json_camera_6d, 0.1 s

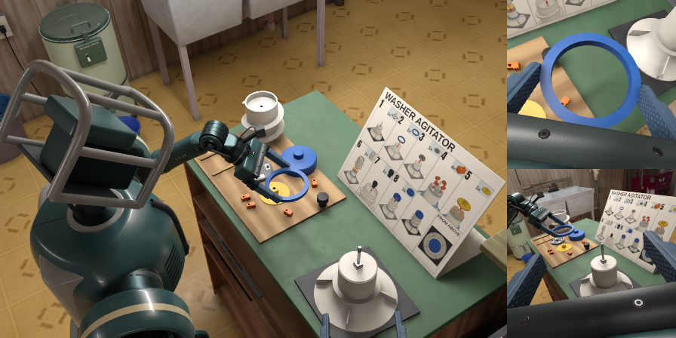R 184 259 945, 8 -67 74, 98 -8 -18, 110. L 69 31 1408, 79 53 31, -21 71 -68, 107. Base. Camera 1202, -8 -70 -71
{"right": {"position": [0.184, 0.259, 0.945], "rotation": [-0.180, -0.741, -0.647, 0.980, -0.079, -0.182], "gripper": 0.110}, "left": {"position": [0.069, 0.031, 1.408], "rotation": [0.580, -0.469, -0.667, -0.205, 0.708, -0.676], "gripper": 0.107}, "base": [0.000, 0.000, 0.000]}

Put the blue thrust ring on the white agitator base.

{"right": {"position": [0.184, 0.259, 0.944], "rotation": [-0.180, -0.741, -0.647, 0.980, -0.079, -0.182], "gripper": 0.110}, "left": {"position": [0.097, 0.046, 1.363], "rotation": [0.560, -0.423, -0.712, -0.306, 0.693, -0.653], "gripper": 0.101}, "base": [0.000, 0.000, 0.000]}
